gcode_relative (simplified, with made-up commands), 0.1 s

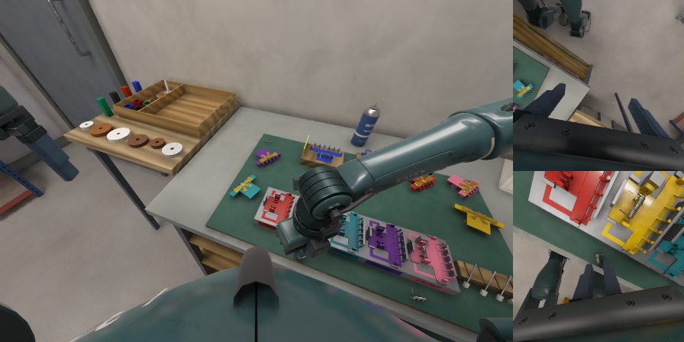R 282 -97 880, 0 0 -100, 35 -94 0, 17. L 309 342 1105, 0 0 -100, 0 100 0, 110. Base. Head 0 46. Camera 110 0 1311, 70 0 -72, 0 -100 0

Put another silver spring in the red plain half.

T1 G91 G1 X0.8 Y0.4 Z-4.2 A-1.5 B0.0 C0.1 S14.3
